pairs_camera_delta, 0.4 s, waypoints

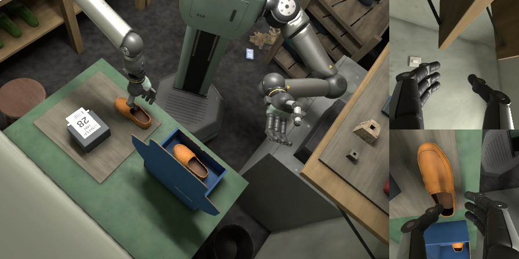R -218 -111 1224, -5 52 85, 69 -60 40, 42, tips 0 -31 145, 23 29 147, 0 29 147, -23 29 147. L 262 4 829, -1 67 -74, 37 -69 -62, 55, tips 0 37 145, 23 -36 147, 0 -36 147, -23 -36 147. Base. Camera 1197, 17 -40 -90

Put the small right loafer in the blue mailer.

R: position x=-4 y=+11 z=+14 rotation rx=+0.5 ry=-0.9 rz=-2.1 grip=-10 thumb thumb_x=+0 thumb_y=+5 thumb_z=+0 index index_x=+0 index_y=-5 index_z=+0 middle middle_x=+0 middle_y=-5 middle_z=+0 ring ring_x=+0 ring_y=-5 ring_z=+0 | L: position x=+0 y=+0 z=+0 grip=+1 thumb thumb_x=+0 thumb_y=+0 thumb_z=+0 index index_x=+0 index_y=+0 index_z=+0 middle middle_x=+0 middle_y=+0 middle_z=+0 ring ring_x=+0 ring_y=+0 ring_z=+0 | base forward=+0 left=+0 turn_left=+0.0
